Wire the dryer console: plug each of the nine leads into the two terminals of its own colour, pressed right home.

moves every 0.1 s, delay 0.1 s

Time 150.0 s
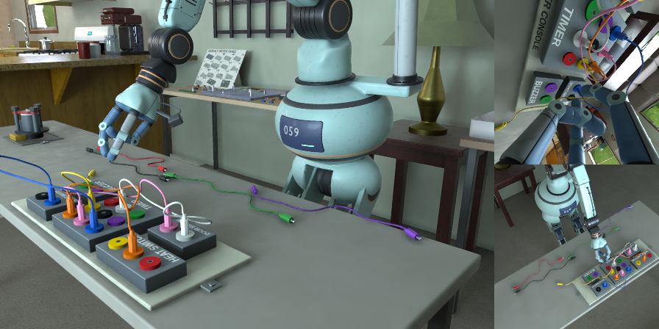C517 R431559466457584468442447438024t500529602i514508647m486507646e494431511

R487497520514490497500
R485498520514490497500
R484500519514490497500
R483501519514489496500
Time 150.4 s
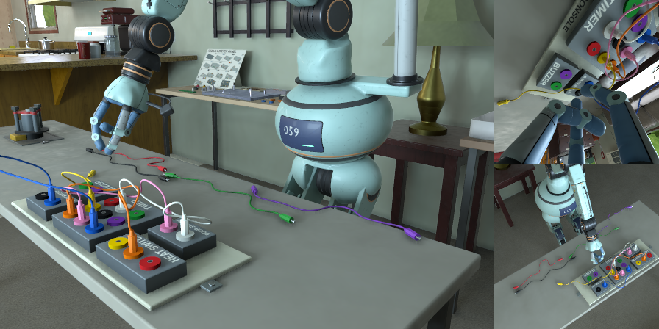C517 R425558476465592483452467418024t500529602i514508647m486507646e492431514

R483502519514489496500
R483502518513490496500
R483502518513490496500
R484503518514490496500
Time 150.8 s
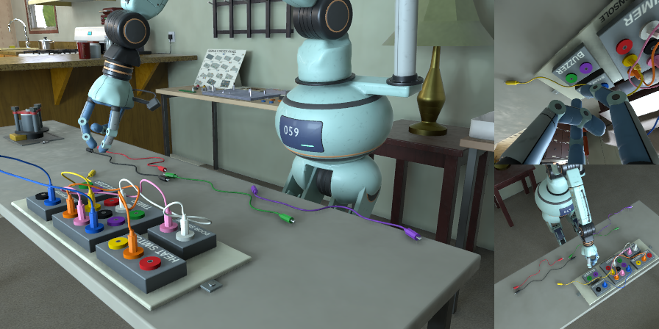C517 R419559484473596495464485408024t500529602i514508647m486507646e487435515

R484503518514491496500
R483503518515491496500
R483503518515491496500
R483503518515492496500
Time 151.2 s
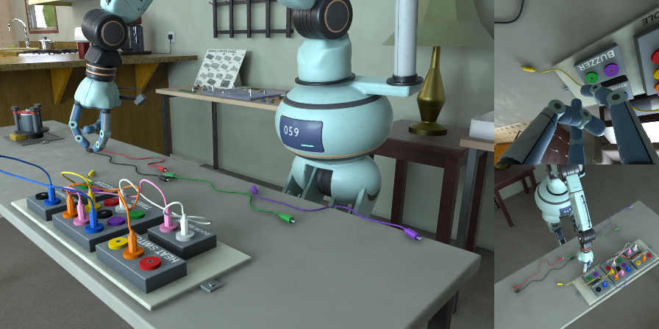C517 R412561492479597513477507403024t500529602i514508647m486507646e482442514

R484504518515492496500
R484506519515493495500
R484509518516494495500
R484511518516494495500
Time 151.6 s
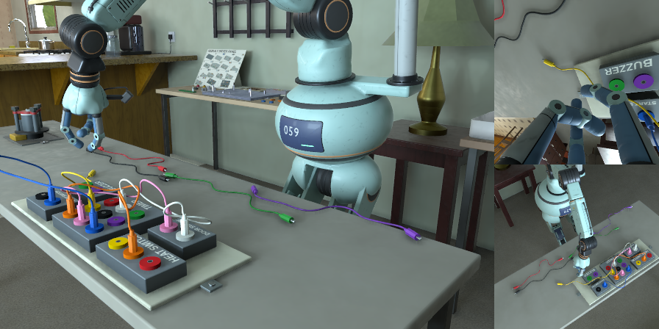C517 R405563501484593532488531406024t500529602i514508647m486507646e477453513

R486514517516494495500
R487516517516495495500
R489520515517496495500
R491522513517498495500
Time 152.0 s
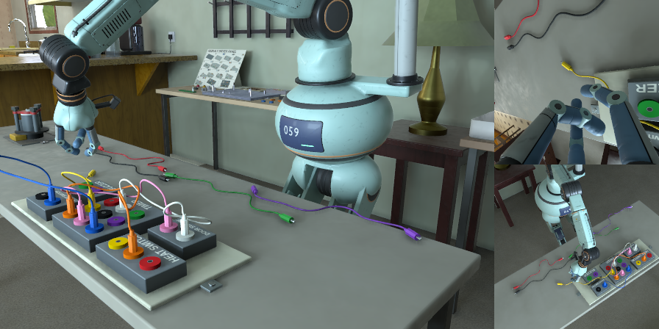C517 R399570509488584553499553415024t500529602i514508647m486507646e472471510

R495523511515498495500
R497524509513499495500
R499521507510500497500
R499517504507500498500
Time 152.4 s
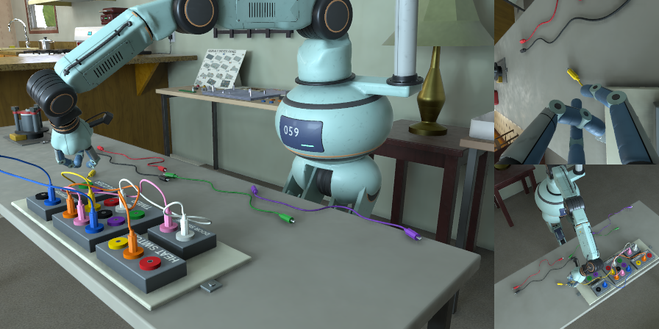C517 R398579514494573568504568427024t500529602i514508647m486507646e470494508

R499509502
hold
hold
hold
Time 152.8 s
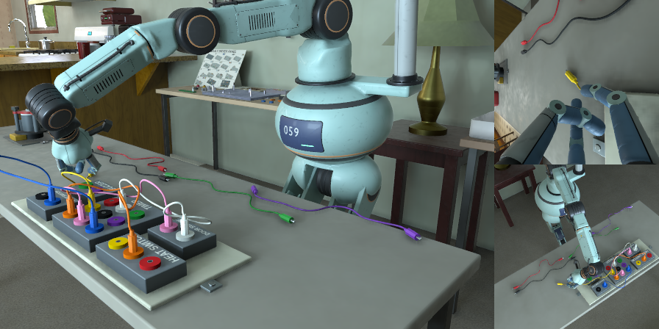C517 R398581514494571570505571429024t500529602i514508647m486507646e470500509

R499504513500496500500
R498508525500493500500
R498509524500495500500
R498510516
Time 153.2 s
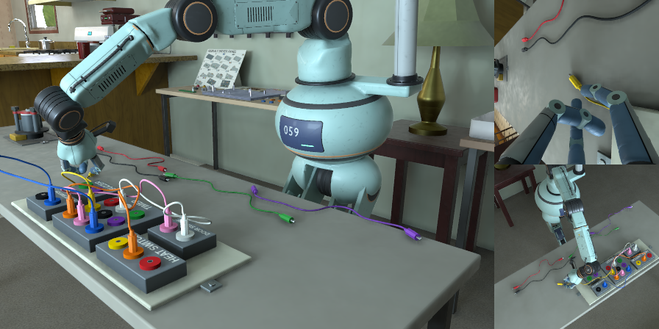C517 R397585523490571570510571430024t500529602i514508647m486507646e468493511

R498509508
R500508504
R500506501
R500505499
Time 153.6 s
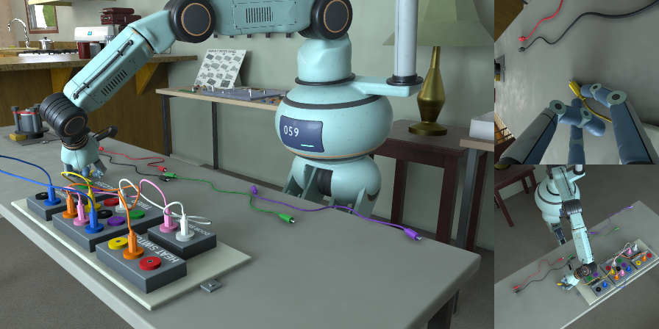C517 R397588524490571570510571430024t500529602i514507646m487507646e468495512

hold
R500502499m500502501
Ri499504501m500504502
Ri499506501m500505502
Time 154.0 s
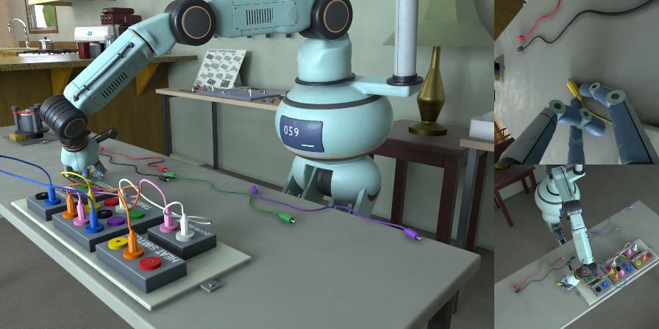C517 R397588524490571570510571430023t500529602i514506646m487506646e468496512

Ri498508501m500507502
Ri499509501m499509501
Ri499510501m498510501
hold
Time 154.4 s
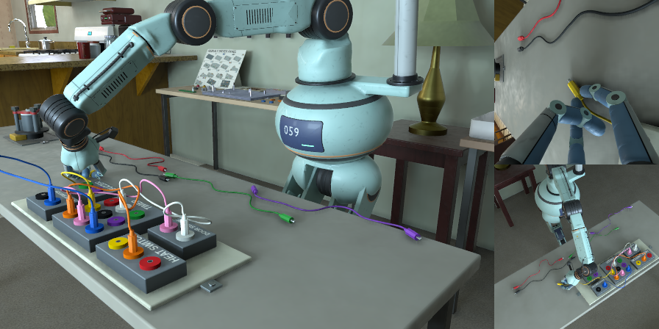C517 R396588524489571570510571430023t500529602i512508646m488508646e468496512

Ri497498500m502498500
Ri483488489m517489490
hold
Ri486492490m514493491
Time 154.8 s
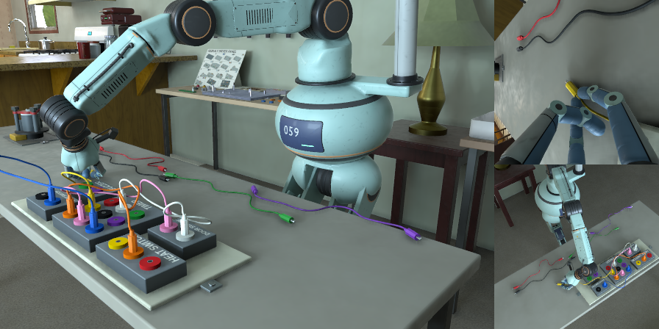C517 R397589524490571570510571430015t500529602i508500643m491501644e468496512

Ri488499494m512499494
hold
R500500500
hold
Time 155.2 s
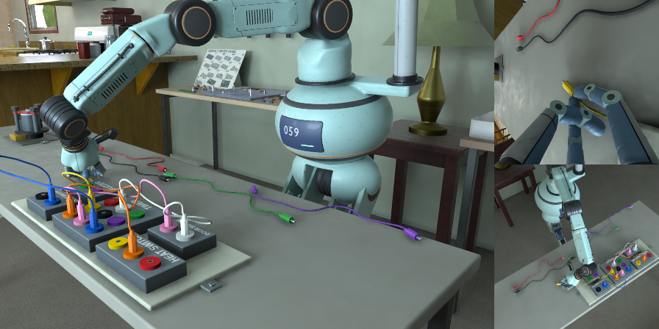C517 R397589524490571570510571430015t500529602i508500643m491501644e468496512

hold
hold
R501484498497500500500
R503467496493500501500
R504455495489500502500
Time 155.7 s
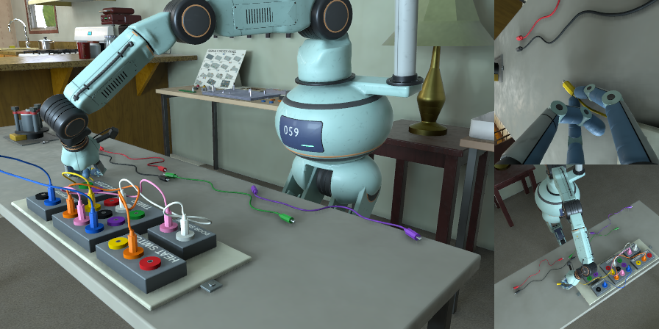C517 R397584523489573568510568428015t500529602i508500643m491501644e468485512

R505451494486500502500
R508449491484500502500
R513452487483501503500
R520457482483502503500
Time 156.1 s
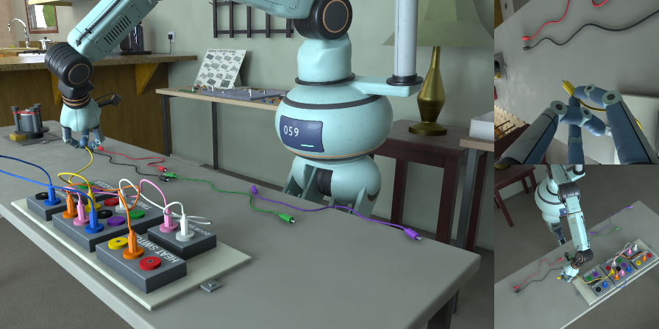C517 R400563519485585551508552415015t500529602i508500643m491501644e474455516

R527464478483503502500
R533475475484504502500
R537483472484504502500
R540490470484504501500
